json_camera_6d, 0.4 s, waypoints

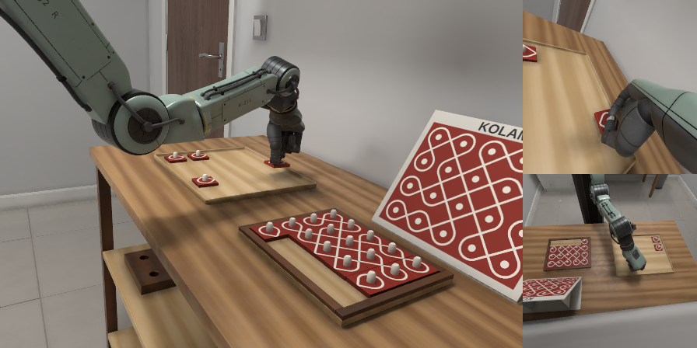R 44 -27 1051, -7 95 32, 32 -28 91, 0, tips 22 43 127, 24 69 130, 8 54 76, -13 51 68. Base. Camera 340, 7 -95 -31
{"arm": {"position": [0.044, -0.027, 1.051], "rotation": [-0.945, -0.161, 0.283, 0.319, -0.280, 0.905], "gripper": 0.000, "thumb": [0.022, 0.043, 0.127], "index": [0.024, 0.069, 0.130], "middle": [0.008, 0.054, 0.076], "ring": [-0.013, 0.051, 0.068]}, "base": [0.000, 0.000, 0.000]}

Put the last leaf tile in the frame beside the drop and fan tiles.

{"arm": {"position": [0.046, -0.040, 0.983], "rotation": [-0.827, -0.233, 0.511, 0.557, -0.221, 0.801], "gripper": 0.000, "thumb": [0.023, 0.047, 0.126], "index": [0.026, 0.065, 0.128], "middle": [0.008, 0.054, 0.076], "ring": [-0.013, 0.051, 0.067]}, "base": [0.000, 0.000, 0.000]}
